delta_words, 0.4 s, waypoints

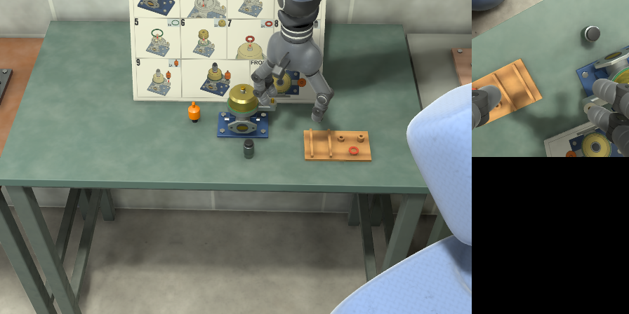R 100 933 976, -1 100 2, -85 -2 52, 92, tips 0 -62 177, 15 52 178, -15 51 178. Base. Camera 1070, -1 75 66, 100 1 0

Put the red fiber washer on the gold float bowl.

R right 57 down 25 near 14 tipnear 1 ccw 12 tipright 1 close 33t500515499i500480482m500480482 B500500500
